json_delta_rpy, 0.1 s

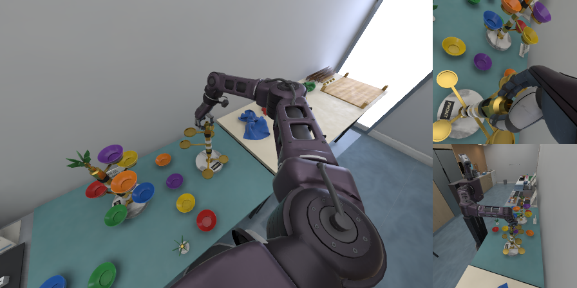R 544 -301 310, -7 -21 -98, 30 93 -22, 28, tips 13 18 105, 20 58 105, 5 59 105, -8 34 54, -18 33 49. Base. Head -36 49. Camera 115 -49 760, 53 -38 -76, -58 -81 0

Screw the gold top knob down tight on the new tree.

{"arm": {"grip": 0.15, "thumb": {"thumb_x": 0.1, "thumb_y": 1.5, "thumb_z": -0.1}, "index": {"index_x": 0.2, "index_y": -1.2, "index_z": 0.0}, "middle": {"middle_x": 0.0, "middle_y": -1.2, "middle_z": -0.2}, "little": {"little_x": -0.2, "little_y": 0.4, "little_z": -1.4}}}
